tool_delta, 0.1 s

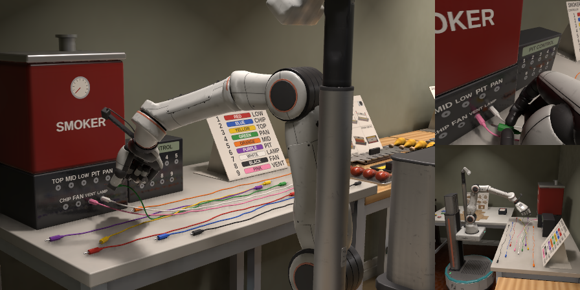R -279 419 1601, -52 85 9, 18 0 98, 0, tips 25 56 154, 26 83 155, 9 64 89, -15 61 79, -31 60 72. Base. Camera 522, 0 18 98, 100 0 0

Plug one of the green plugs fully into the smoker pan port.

R498517494486499521500t501506497i501495498m500500500r500500500l501500500 B500500500
